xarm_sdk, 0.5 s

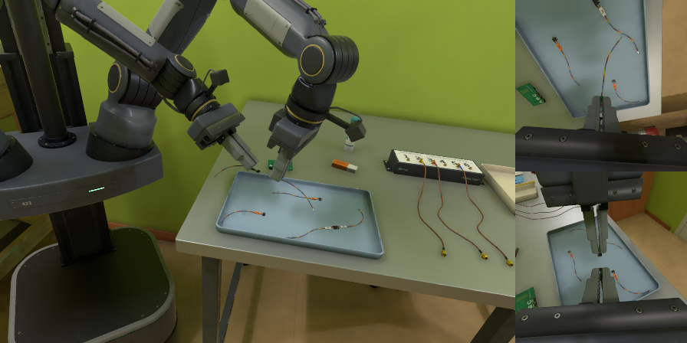R 422 327 93, 72 41 -56, 50 -87 0, 4. L 477 359 93, -21 -12 -97, 50 -86 0, 4. Camera 899 42 416, -72 46 -53, 50 86 8
right.set_servo_cartesian([422.1, 326.7, 93.4, 179.7, -55.7, 30.3])
right.set_gripper_position(30)
left.set_servo_cartesian([476.7, 359.3, 92.5, -179.8, 14.0, 30.2])
left.set_gripper_position(29)

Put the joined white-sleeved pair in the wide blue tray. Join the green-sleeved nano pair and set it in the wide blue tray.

right.set_servo_cartesian([431.9, 333.5, 94.0, 179.7, -55.8, 30.3])
right.set_gripper_position(0)
left.set_servo_cartesian([473.9, 357.8, 92.6, -179.9, 14.1, 30.3])
left.set_gripper_position(1)
